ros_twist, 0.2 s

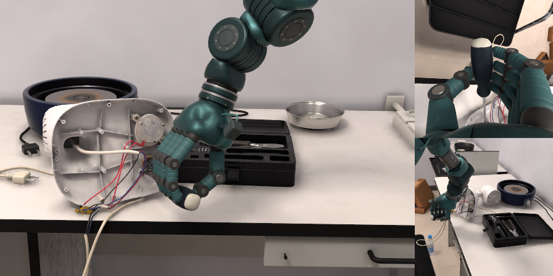R 381 435 91, -30 35 -89, -30 85 43, 24, tips 0 -24 145, 35 18 146, 12 19 146, -12 18 146, -35 16 146. Camera -571 403 510, 94 -1 -33, 0 -100 2

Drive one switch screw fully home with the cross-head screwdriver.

twist: {linear: {x: -0.004, y: 0.007, z: 0.002}, angular: {x: -0.59, y: -0.25, z: 0.10}}
gripper: {position: 0.009}
thumb: {thumb_x: 0.000, thumb_y: 0.000, thumb_z: 0.000}
index: {index_x: 0.000, index_y: 0.000, index_z: 0.000}
middle: {middle_x: 0.000, middle_y: 0.000, middle_z: 0.000}
ring: {ring_x: 0.000, ring_y: 0.000, ring_z: 0.000}
little: {little_x: 0.000, little_y: 0.000, little_z: 0.000}
